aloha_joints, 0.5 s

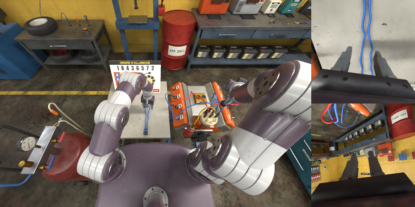R joints 32 -8 33 120 -2 -25 1, 444 -428 1273, 73 -45 -52, 53 85 1, 29. L joints -16 62 18 68 1 37 3, 496 59 941, -10 2 -99, 22 98 0, 56. Torso joints 886. Base. Head 0 57. Camera 13 -1 1748, 54 0 -84, 0 -100 0
[-0.286, 1.085, 0.311, 1.192, 0.010, 0.654, 0.058, 0.59, 0.564, -0.134, 0.579, 2.102, -0.028, -0.433, 0.025, 0.31, 0.886, 0.000, 0.000, 0.000, 0.001, 0.999]

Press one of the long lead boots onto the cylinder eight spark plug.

[-0.287, 1.132, 0.316, 1.162, 0.014, 0.627, 0.061, 0.59, 0.563, -0.132, 0.578, 2.100, -0.027, -0.433, 0.024, 0.31, 0.886, 0.000, 0.000, 0.000, 0.001, 0.999]
